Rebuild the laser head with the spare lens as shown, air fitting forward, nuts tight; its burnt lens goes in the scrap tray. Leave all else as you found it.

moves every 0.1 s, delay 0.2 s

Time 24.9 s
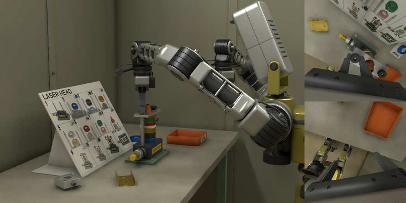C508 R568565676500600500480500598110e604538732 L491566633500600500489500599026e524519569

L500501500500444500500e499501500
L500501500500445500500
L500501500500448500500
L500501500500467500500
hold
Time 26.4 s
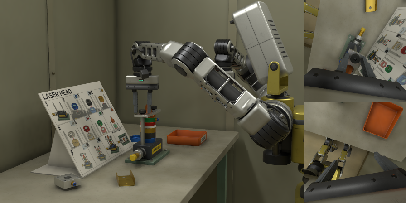C508 R568565676500600500480500598110e604538732 L491566633500600500401500513036e526517571

L500500500500554500500
L500500500500555500500e493508498
L500500500500555500500
L500500500500556500500e493508499
L500500500500556500500
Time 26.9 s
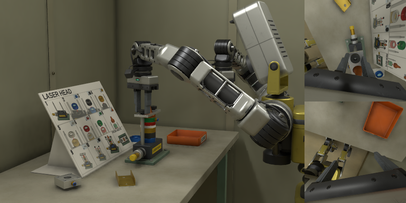C508 R568565676500600500480500598110e604538732 L491566633500600500436500577036e523520569

L500500500500556500500e495507500
L500500500499556500500
L500500500500555500500
L500500500500555500500e495507500
L500500499500556500500
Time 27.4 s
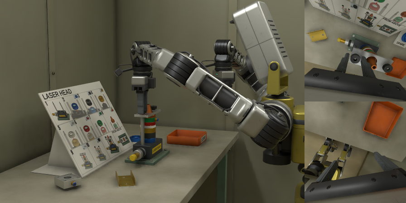C508 R568565676500600500480500598110e604538732 L491566633500600500544500590036e519526569

L500500500499556500500e496506501
L499501500500556500500
L500500500500556500500e497506500
L500500500500555500500
L500500500500555500500
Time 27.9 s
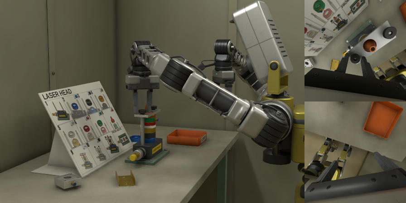C508 R568565676500600500480500598110e604538732 L491566633500600500598500518036e517529569

L500501500500556500500e497505500
L500500500500556500500
L500499500500556500500
L500500500500556500500e498505500
L500500500500555501500
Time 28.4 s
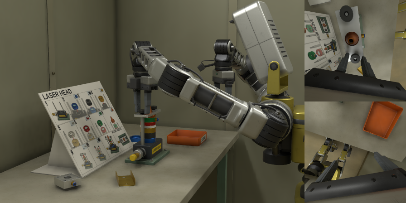C508 R568565676500600500480500598110e604538732 L491566633500600500565500424036e516532569

L500500500500555500500e499502500
L500501500500556500500e501497499
L500500500500556500500
L500499500500552500500e499502500
L500501501500533500500
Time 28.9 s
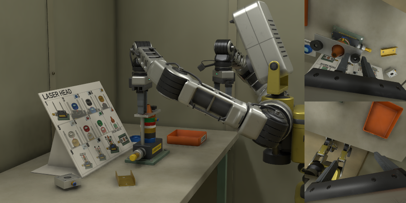C508 R568565676500600500480500598110e604538732 L491566633500600500458500409036e515534569

hold
L500500500
L500499500500500500500
hold
L500500500500500500464
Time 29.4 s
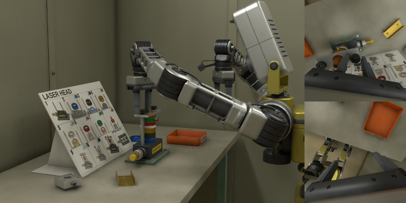C508 R568565676500600500480500598110e604538732 L491566633500600500426500433036e515534569

hold
L500500500500496499500
L500500500500477499500
L500500500500456500500e503495498
L500500500500446500500
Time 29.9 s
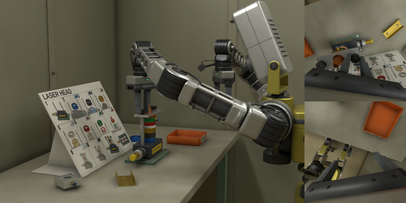C508 R568565676500600500480500598110e604538732 L491566633500600500427500431026e515534569

L500500500500444500500
L500500500500444500500e503494498
L500500500500445500500
L500500500500445500500e504492499
L500500500500444500500
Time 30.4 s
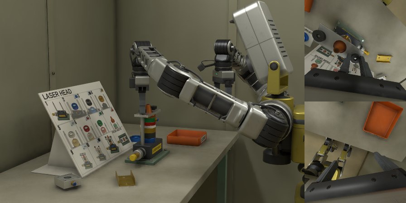C508 R568565676500600500480500598110e604538732 L491566633500600500513500401026e516531569

L500500500500444500500
L500500500500444500500e505493500
L500499501500444500500
L500499501500444500500
L500499501500445501500e505491500
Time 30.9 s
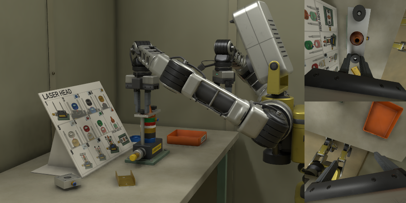C508 R568565676500600500480500598110e604538732 L491566633500600500592500460026e518528568

L500499500500445501500
L500499500500444500500e506490501
L500499500500444500500
L500499500500444500500
L500499500500444500500e507491503
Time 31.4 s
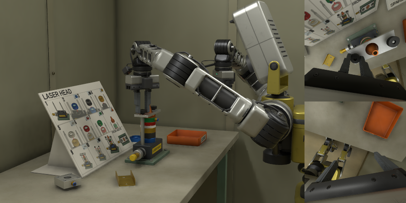C508 R568565676500600500480500598110e604538732 L491566633500600500581500559026e520524569

L500499500500444500500
L500499500500445500500
L500499500500445500500e508490504
L500499500500444500500
L500499500500444500500e503497502
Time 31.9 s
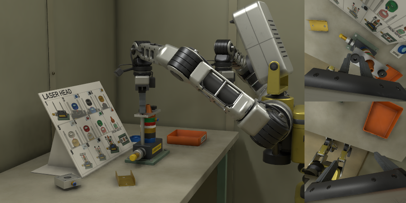C508 R568565676500600500480500598110e604538732 L491566633500600500490500599026e523520569

L500499500500444500500
L500499500500444500500e500500501
L500499500499448500500
L500499500500468500500
L500499500500488500500
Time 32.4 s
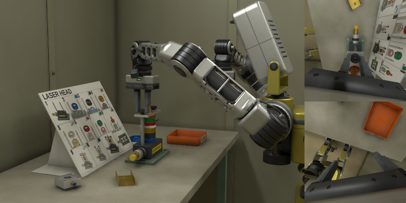C508 R568565676500600500480500598110e604538732 L491566633500600500405500532026e526517571

hold
hold
L500499500500501500511
hold
hold
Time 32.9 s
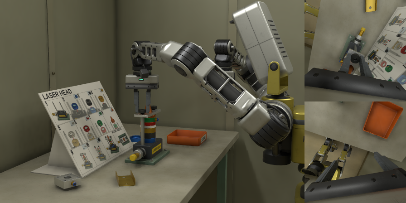C508 R568565676500600500480500598110e604538732 L491566633500600500401500513026e526517571

hold
L500500500500503500500
L500500500500523500500
L500500500500544500500e494506498
L500501499499554500500
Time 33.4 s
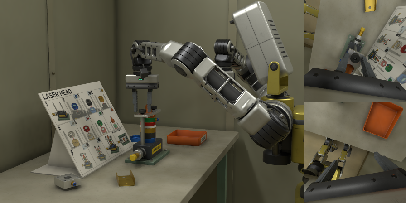C508 R568565676500600500480500598110e604538732 L491566633500600500401500516037e526517571

L500500499500555500500
L500500500500556500500e493508498
L500500500500556500500
L500500500500556500500e495507499
L499501500500555500500
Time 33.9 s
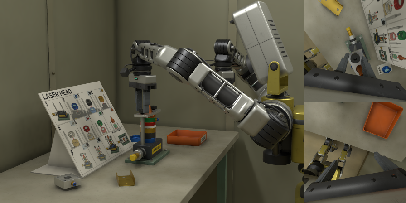C508 R568565676500600500480500598110e604538732 L491566633500600500454500589037e522521569

L500500500500555500500
L500500500499556500500e496506500
L500500500500556500500
L501500501500556500500
L500501500500556500500e496507500
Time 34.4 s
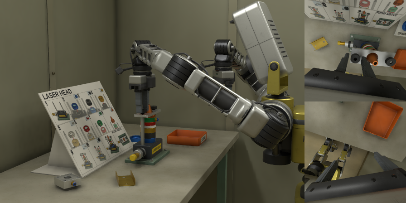C508 R568565676500600500480500598110e604538732 L490566633500600500554500584037e519525569

L500500500500556500500
L500500500500555500500
L500500500500555500500e497505500
L500500500500556500500
L500500500500556500500
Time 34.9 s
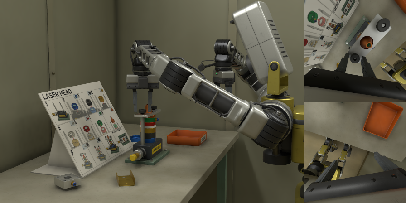C508 R568565676500600500480500598110e604538732 L491566633500600500599500486037e517530569

L499500500500555500500e498505500
L500500500500555501500
L501499500500556501500
L500500500500556500500e498505501
L500501500500556500500e501497500
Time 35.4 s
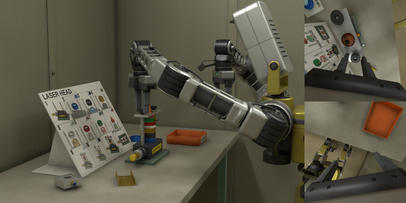C508 R568565676500600500480500598110e604538732 L491566633500600500538500407037e515533569

L500500500500556500500
L500499500500556500500e499501501
L500501500500552500500
L500501500500532500500
L500500500500512500500
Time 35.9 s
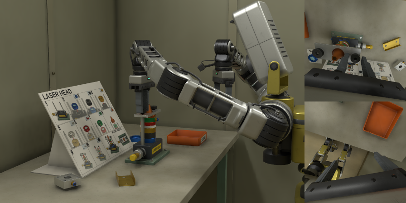C508 R568565676500600500480500598110e604538732 L491565633500600500439500420037e515534569

hold
hold
L500500500500499500463
L500500500500496500500
L500500500500477500500e502496500
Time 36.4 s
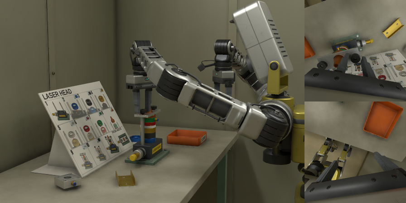C508 R568565676500600500480500598110e604538732 L491566633500600500425500434037e514535569

L500500500500456500500
L500500500500446500500e503494499
L500500500500444500500
L500500500500444500500e503493499
L500500500500444500500
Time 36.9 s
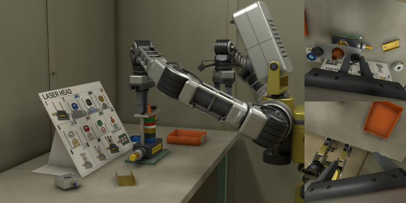C508 R568565676500600500480500598110e604538732 L491566633500600500470500405026e515533569

L500500500500444500500
L500500500500444500500e504493500
L500500500500444500500
L500500500500444500500e504492500
L500500500500444500500
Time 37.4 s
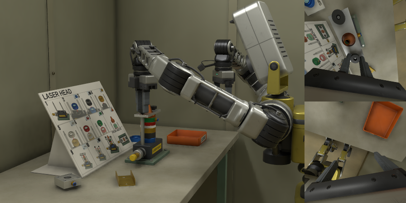C508 R568565676500600500480500598110e604538732 L491566633500600500575500434026e517529569

L500500500500444500500e505492500
L500500500500444500500
L500500500500444500500
L500501500500444500500e506492501
L500501500500444500500
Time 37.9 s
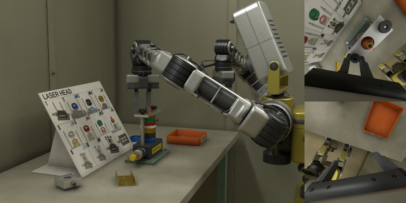C508 R568565676500600500480500598110e604538732 L491565633500600500595500532026e519525569

L500501500500445500500
L500501500500445500500e506491501
L500501500500444500500
L500501500500444500500e507491502
L500501500500444500500
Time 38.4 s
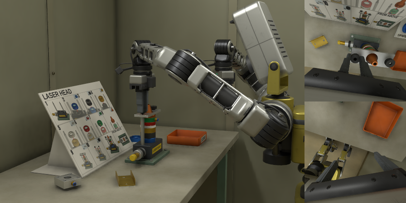C508 R568565676500600500480500598110e604538732 L491565633500600500531500595026e522521569

L500501500500444500500
L500501500500444500500
L500501500500444500500
L500501500500444500500e500500500
L500501500500448500500
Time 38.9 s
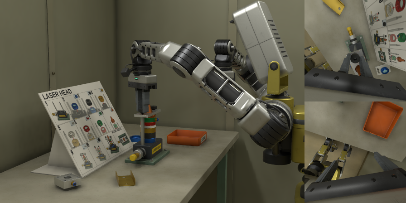C508 R568565676500600500480500598110e604538732 L491565633500600500433500574026e525518570

L500501500500468500500
L500501500500488500500
hold
hold
L500501500500501500510
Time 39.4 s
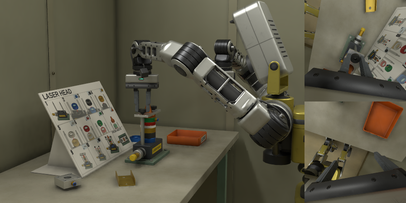C508 R568565676500600500480500598110e604538732 L491565633500600500401500512026e526517571

hold
hold
hold
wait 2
L500500500500504500500
L500500500500523500500
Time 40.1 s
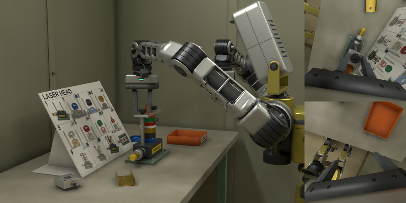C508 R568565676500600500480500598110e604538732 L491566633500600500401500513036e526517571

L500500500500544500500
L500500500500554500500e493507497
L500499500500556500500
L500500500500556500500
L499500500500556500500e495508499
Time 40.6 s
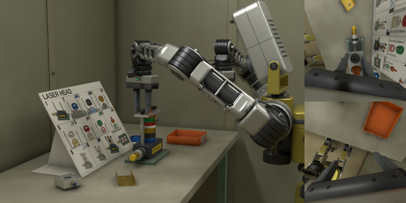C508 R568565676500600500480500598110e604538732 L491566633500600500436500577036e523520569

L500500500500556500500
L501500500500555500500
L500501500500555500500e495507499
L499500500500556500500
L500500500500556500500
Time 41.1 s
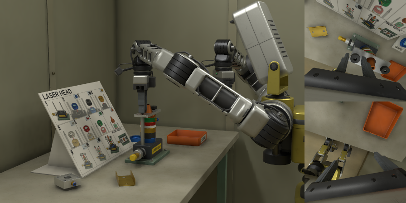C508 R568565676500600500480500598110e604538732 L491566633500600500524500597036e520524569

L500500500500556500500e496506500
L500500500500556500500
L500500500500555500500
L500501500500555500500e497506501
L500500500500556500500
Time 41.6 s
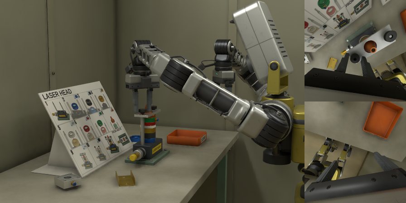C508 R568565676500600500480500598110e604538732 L491565633500600500596500527036e518528568

L500499500500556501500
L500500500500556500500e497505501
L500500500500556500500
L500501500500556500500
L500501500500555500500e498504501
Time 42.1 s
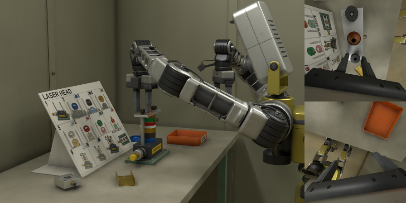C508 R568565676500600500480500598110e604538732 L491565633500600500572500431036e516532569

L500500500500555500500
L500499500500556501500e502496500
L500500500500556500500
L500499500500556500500e500500500
L500501500500552500500
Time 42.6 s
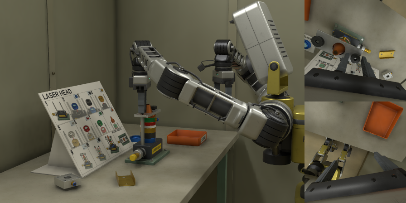C508 R568565676500600500480500598110e604538732 L491566633500600500477500403036e515533569

L500501500500533500500
hold
hold
hold
L500499500500500500463
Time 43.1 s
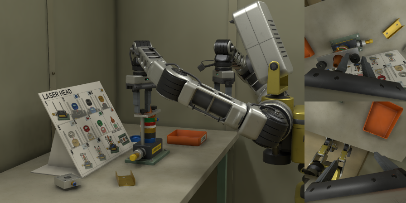C508 R568565676500600500480500598110e604538732 L491566633500600500426500433036e515534569

L500499500501496500500
L500500500501477501500
L500500500500456500500e502495499
L500500500500446500500
L500500500500444500500
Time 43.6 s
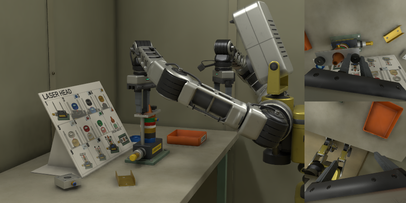C508 R568565676500600500480500598110e604538732 L491566633500600500452500412026e515533569

L500500500500444500500e504493500
L500500500500444500500
L500500500500444500500
L500500500500445500500e504492500
L500500500500445500500
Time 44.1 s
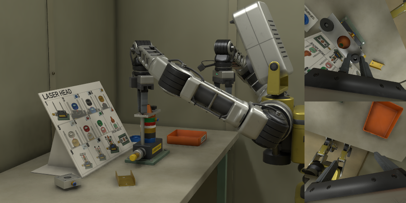C508 R568565676500600500480500598110e604538732 L491566633500600500552500414026e516531569

L500500500500444500500
L500500500500444500500e504493501
L500499500500444500500
L500500500500444500500e505492501
L500499500500444500500
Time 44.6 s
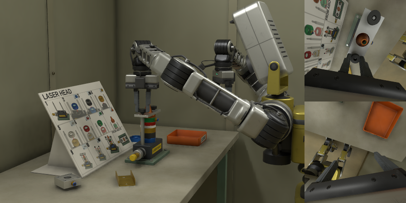C508 R568565676500600500480500598110e604538732 L491566633500600500600500490026e518527569

L500499500500444500500
L500499500500445500500e505491501
L500499500500445500500
L500499500500444500500e507491502
L500499500500444500500
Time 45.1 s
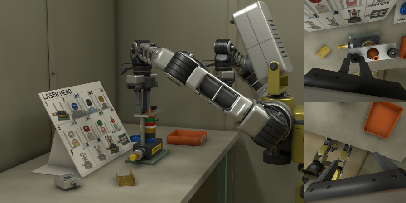C508 R568565676500600500480500598110e604538732 L491566633500600500550500587026e521523569

L500499500500444500500
L500500500500444500500e507490502
L500499500500445500500
L500498500500445500500
L500499500500444500500
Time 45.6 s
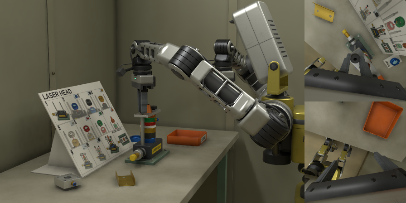C508 R568565676500600500480500598110e604538732 L491565633501600500459500591026e524519570

L500499500500444500500e501500500
L500498500500448500500
L500498500500467500500
L500497500
L500498500
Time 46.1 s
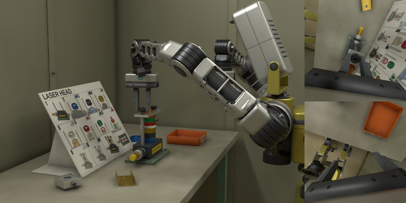C508 R568565676500600500480500598110e604538732 L491564633500600501401500515026e526517571

hold
hold
L500495500
L500490500
L500488500
L500489500
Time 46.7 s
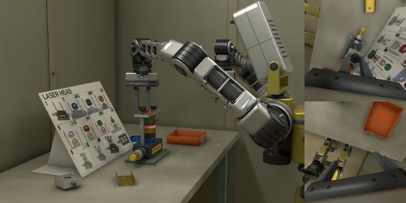C508 R568565676500600500480500598110e604538732 L491562633500600501401500514026e527516571

L500493500
hold
hold
R499500500500501500488 L502500493500503500500
R498500499500502500460 L504500485500508500500
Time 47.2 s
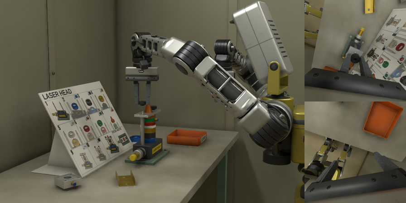C508 R568565676500600500480500598110e604538732 L491559633500600501401500514026e527516572

R496499498500504500470 L509503474500515500500
R494498498500506500476 L514508467500522500500
R489498497500510500500 L519517468500527500500
R484497495501514500496 L524526474500530500500
R476495493500522500500 L527533485499532499500e496509472
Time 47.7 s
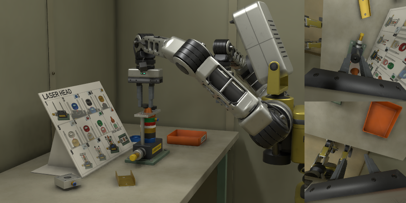C508 R566565676500600500486500599045e603538731 L494561623500600501406500535026e527515559

R470494491500528500500 L529537494499532499500e495510483
R466494491500532500500 L529538503500532500500e493511493
R465494490500534500500 L530537508500533500500e491511501
R465493491500535500500 L531534513500534499500e490510509
R465494491500534501500 L531531517500534499500
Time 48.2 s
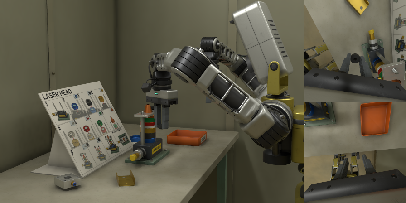C508 R552562672500600500529500596041e594532725 L509578616500600500441500581026e524520546

R465495491500534501500 L530528520500534500500
R466495491500535500500 L530527522500535500500
R466495491500535500500 L529526521500534499500
R466496491501534501500 L526525519501531499500e494510526
R466497491501534501500 L519523514501522500500
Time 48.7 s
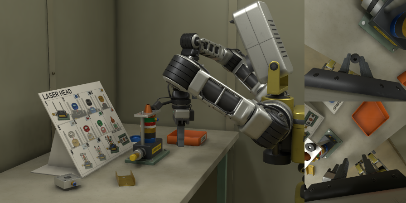C508 R533559667501600500581500558041e583524715 L525595625500600499503501600026e519525555

R465497491500534500500 L512520509500514500500
R465499491500534500500 L505516504
R465500491500534501500 L501513501
R467501491500533501500 L500508500
R470502492500531501500 L500505500500500500500
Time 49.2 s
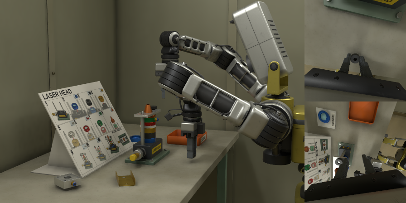C508 R513557662501600500600499491041e570520698 L534607632501600499539500592026e516531566

R477502494500523500500
R485501496500515500500 L500501500
R493501498
R498501499500502501500
hold
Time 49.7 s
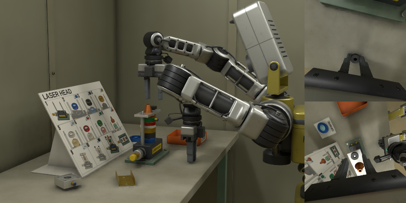C508 R500558659501600500586499449041e563522688 L534610632501600499538500592026e515532566

hold
L500500500500500500516
hold
R500502500 L500499500
R500506500 L500498500
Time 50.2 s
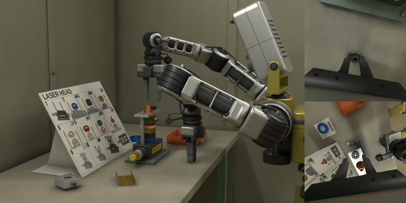C508 R500558659500600500586500449041e563522688 L534610632501600499538500592026e515532566

R501511500500499500500 L499495500
R501515499e500500504 L499492500
R500514500 L500486500
R500512500 L501482499
R500509500 L500484500
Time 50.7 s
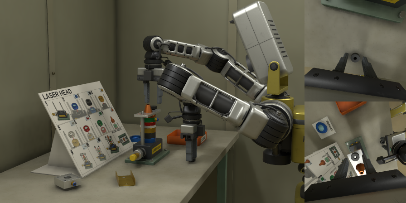C508 R500562658500600500586500450041e564522690 L534607632500600500539500592042e516531566

R500506500 L500489500
L500494500
hold
hold
hold
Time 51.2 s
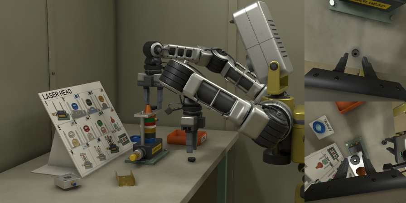C508 R500567658500600500586500450041e564523691 L534601632500600500538500592042e517528564

R500500500501500500460
R500500500501496499460
R500500500500477499467
R500500500500456500500
R500500500500446500500
R500500500500444500500
